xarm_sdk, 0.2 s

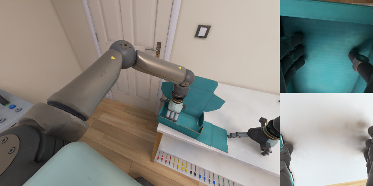R 595 -347 820, 17 -3 -99, 1 -100 3, 124, tips 0 -68 147, 23 74 146, 0 74 147, -23 74 146. L 563 44 821, -2 -4 -100, 100 2 -2, 76, tips 0 48 145, 23 -46 147, 0 -46 147, -23 -46 146. Base. Head 29 43. Camera 124 38 1393, 63 36 -69, 49 -87 0
right.set_servo_cartesian([594.6, -347.1, 820.1, 178.4, -9.7, 0.7])
right.set_gripper_position(838)
right.move_thumb(0.0, -68.0, 147.5)
right.move_index(23.0, 74.2, 146.3)
right.move_middle(0.0, 74.1, 146.6)
right.move_ring(-23.0, 74.2, 146.3)
left.set_servo_cartesian([562.6, 44.1, 820.8, -178.9, 2.2, 91.0])
left.set_gripper_position(511)
left.move_thumb(0.0, 47.5, 145.1)
left.move_index(23.0, -45.7, 146.8)
left.move_middle(0.0, -46.0, 146.8)
left.move_ring(-23.0, -45.6, 146.3)
base.move(0.0, 0.0, 0.0)
head.move(29.5, 43.4)

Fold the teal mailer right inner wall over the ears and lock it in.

right.set_servo_cartesian([595.4, -342.5, 816.6, 177.7, -9.5, 1.1])
right.set_gripper_position(850)
right.move_thumb(0.0, -82.0, 141.5)
right.move_index(23.0, 74.5, 146.2)
right.move_middle(0.0, 73.5, 146.3)
right.move_ring(-23.0, 74.5, 146.1)
left.set_servo_cartesian([562.1, 43.4, 813.0, -178.8, 2.9, 91.0])
left.set_gripper_position(536)
left.move_thumb(0.0, 50.7, 145.2)
left.move_index(23.0, -47.0, 147.5)
left.move_ring(-23.0, -46.0, 146.3)
